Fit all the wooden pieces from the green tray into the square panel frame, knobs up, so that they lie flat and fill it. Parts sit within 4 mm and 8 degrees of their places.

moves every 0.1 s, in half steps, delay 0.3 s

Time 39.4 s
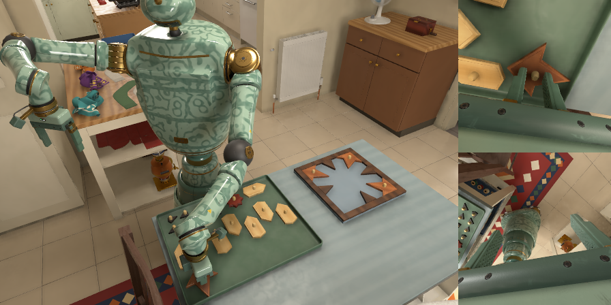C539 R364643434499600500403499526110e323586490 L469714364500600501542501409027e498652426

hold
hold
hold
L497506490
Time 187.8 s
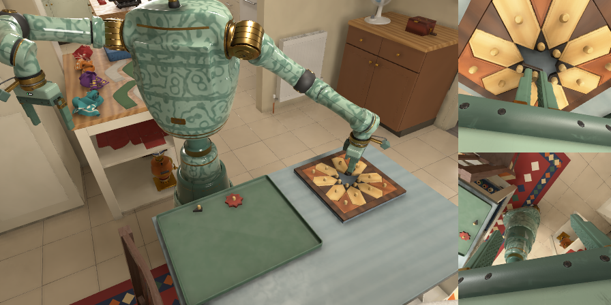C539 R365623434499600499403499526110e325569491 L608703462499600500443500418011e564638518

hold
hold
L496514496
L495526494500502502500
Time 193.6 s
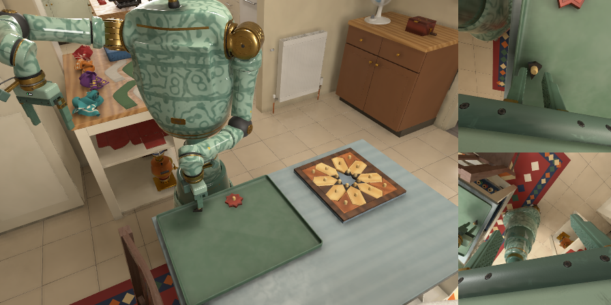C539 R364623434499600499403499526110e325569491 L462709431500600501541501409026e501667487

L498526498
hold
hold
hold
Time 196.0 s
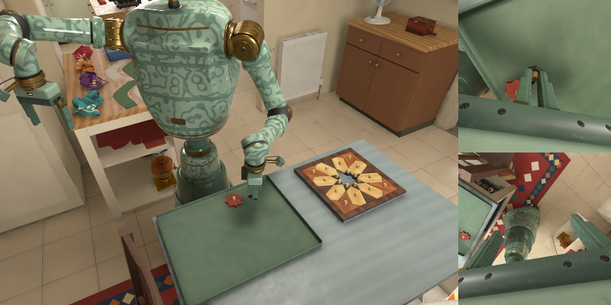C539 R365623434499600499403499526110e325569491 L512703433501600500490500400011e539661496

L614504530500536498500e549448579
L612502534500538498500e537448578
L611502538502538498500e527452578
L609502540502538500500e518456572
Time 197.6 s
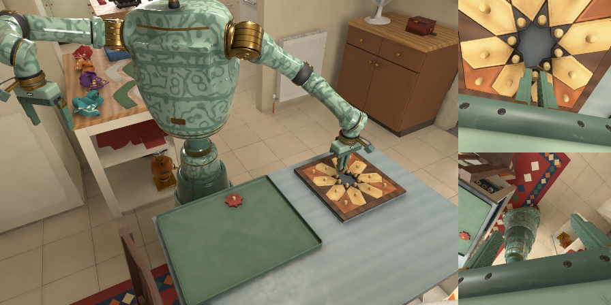C539 R365623434499600499403499526110e325569491 L599705468500600500409499458011e564635527

hold
L500514498500502500500
L500524498
L498526496500500502500
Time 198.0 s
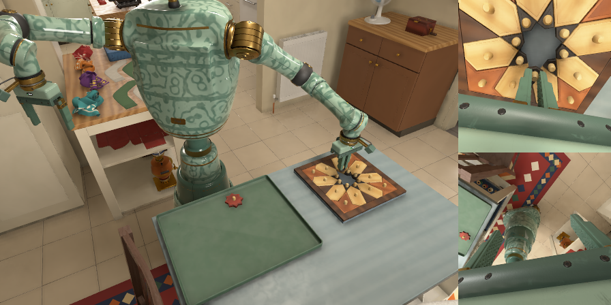C539 R365623434499600499403499526110e325569491 L599706468500600500409500458011e563635527

L498522496
L498520498500500500500
L498518500
L498514500
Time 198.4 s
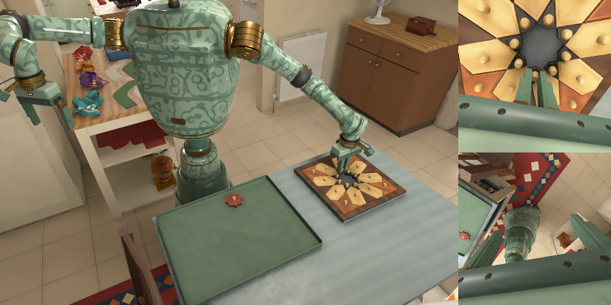C539 R365623434499600499403499526110e325569491 L599710468499600500409499458011e562637526

L496508500
hold
L498504500
hold
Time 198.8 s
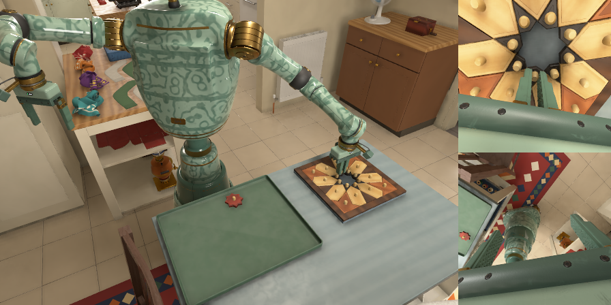C539 R365623434499600499403499526110e325569491 L599712469500600499409500458011e561638525

hold
L500504498500500500510
L500504498500500500508
hold
hold
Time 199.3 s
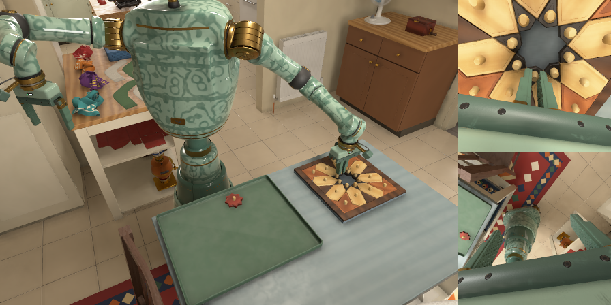C539 R364623434499600499403499526110e325569491 L599712469500600499409499458011e561638525

L498490496
L496472496
L475462491
L441468480500498500500e488490534
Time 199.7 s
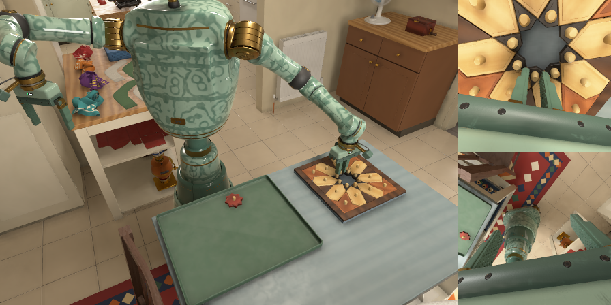C539 R365623434499600499403499526110e325569491 L599713469500600499409499458019e561638525

L412484471502496500507e477502533
L396496467502494502500e475508527
L388502466500494502500e474510523
L386504466500494502500e474514519
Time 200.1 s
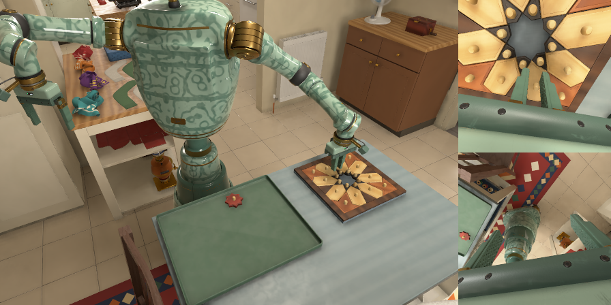C539 R365623434499600499403499526110e325569491 L591705467500600499409500458021e562636528

L386504466500494502500e475518511
L385504464500496502500e476520505
L385502464500496502500e476522499
L385504464500494502500e473526495
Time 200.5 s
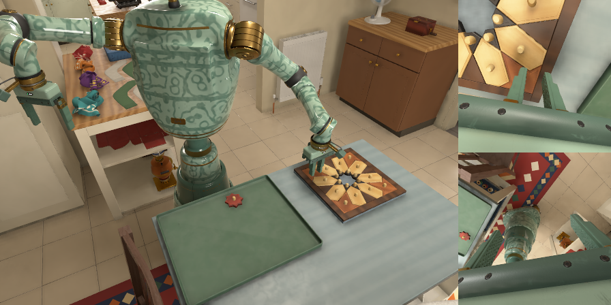C539 R365623434499600500403499526110e325569491 L569705461501600500411500454026e558639529

L386504466500494502500e471530489
L386504466500494502500e466534484
L386502466500494502500e462536480
L386502466500494502500e455538477
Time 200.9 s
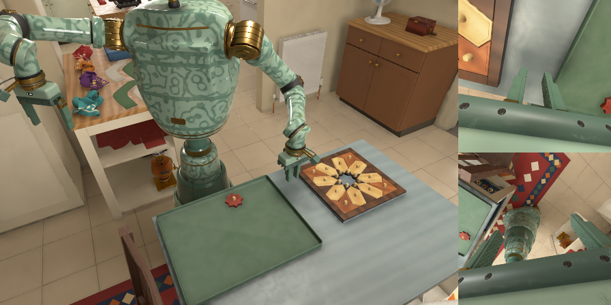C539 R365623434499600499403499526110e325569491 L546705454501600500413501451026e554645524

L386502466500494502500e447538474
L386502466500494500500e437538473
L388504468502494500500e431534475
L394506469e429528480
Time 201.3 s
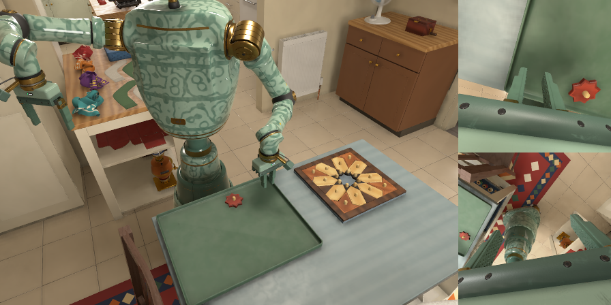C539 R365623434499600499403499526110e325569491 L522705448501600500415500447026e546655515

L413512473500496502500
L438524481500496502500
L464526488500496500500
L485516494
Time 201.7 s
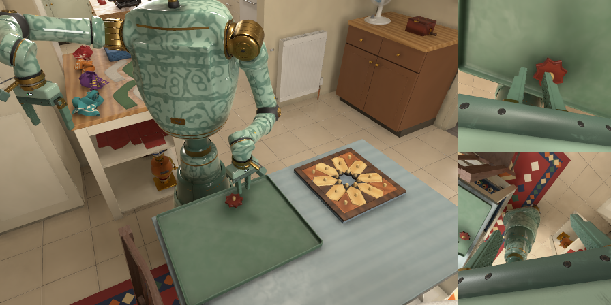C539 R364623434499600499403499526110e325569491 L500705442501600501417501444026e530664504

hold
hold
hold
hold
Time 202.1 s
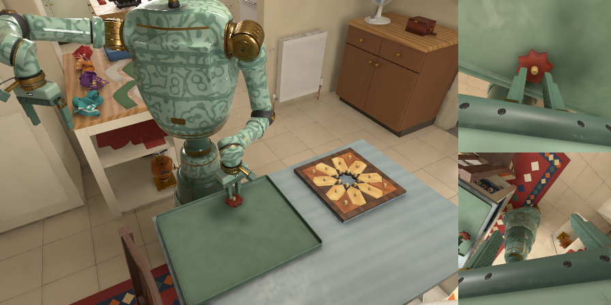C539 R365623434499600500403499526110e325569491 L493709440501600501418501442026e524666501

L500518498
L500532498
L500532498
L500524498
L500514498
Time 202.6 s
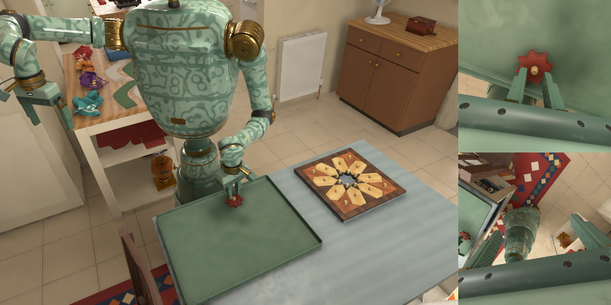C539 R364623434499600499403499526110e325569491 L493710440501600500418501442026e524666501

hold
hold
L500504498500500500474
hold
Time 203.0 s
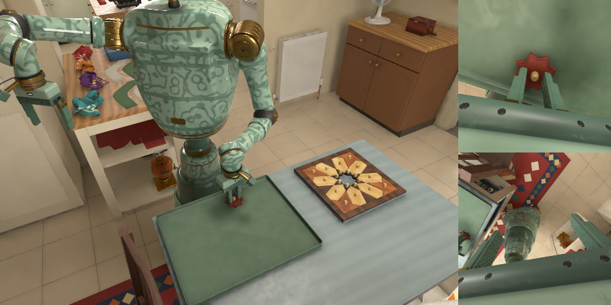C539 R365623434499600499403499526110e325569491 L494714440501600501418501442026e526665501

hold
hold
L500500496
L500484496
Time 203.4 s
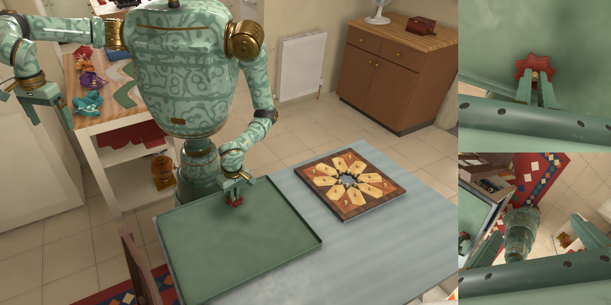C539 R365623434499600499403499526110e325569491 L494714440501600500418501442011e527665501

L504464498
L522452502
L547452507500502500500e521490542
L578468512500504500500e550480549
L600486515e574468554
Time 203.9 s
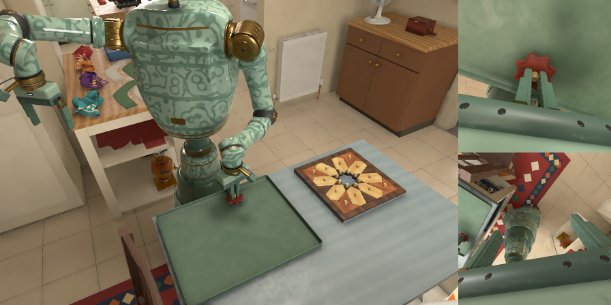C539 R364623434499600500403499526110e325569491 L494709440500600500418500442011e526665501

L608498516502504500500e585458559
L610502516502506498500e579452562
L608504516500508498500e569450565
L608502516e558450566
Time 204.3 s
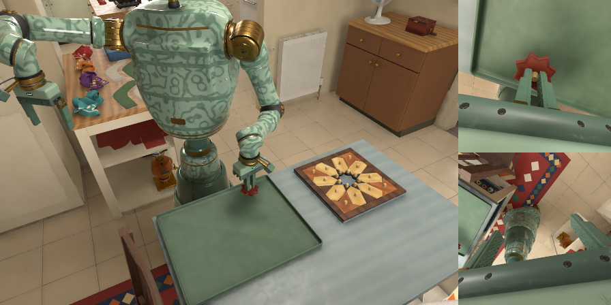C539 R365623434499600500403499526110e325569491 L511703443500600500417500444011e533663506

L608502516500506500500e547450563
L610502516500506498500e537452560
L608504516500506498500e528456555
L607504518500504498500e520462552
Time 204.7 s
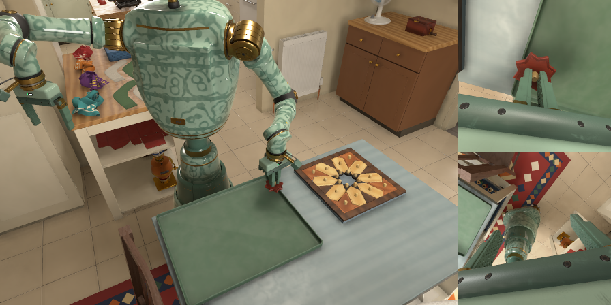C539 R364623434499600500403499526110e325569491 L534703447500600500415500447011e547655514

L607502518500504498500e517466544
L609502518502506498500e516468538
L608504516502506500500e513472529
L606504516500504500500e511476523
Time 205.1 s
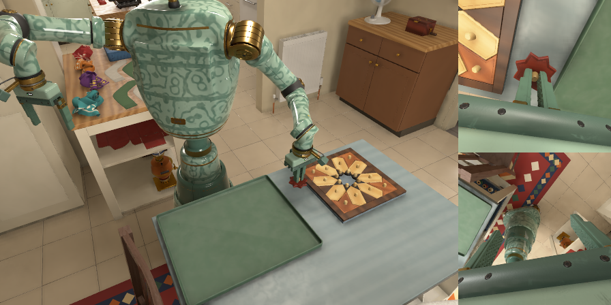C539 R365623434499600499403499526110e325569491 L556703451500600500413500451011e554647520

L607504518500504500500e510480519
L607504518500506498500e511482513
L600504515500506498500e513484505
L590508514500504498500e510488501
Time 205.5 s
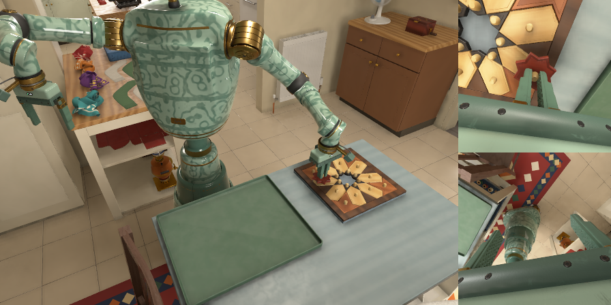C539 R365623434499600499403499526110e325569491 L579703455500600500411500454011e559642522

L568516511e506496499
L545522507500502500500e500502500
L522516502
hold
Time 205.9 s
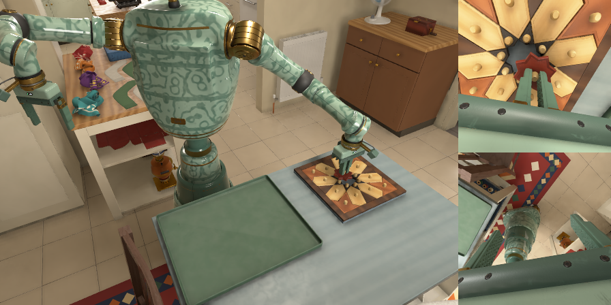C539 R365623434499600499403499526110e325569491 L599703459500600499409500458011e563639519

L498504498
hold
hold
hold
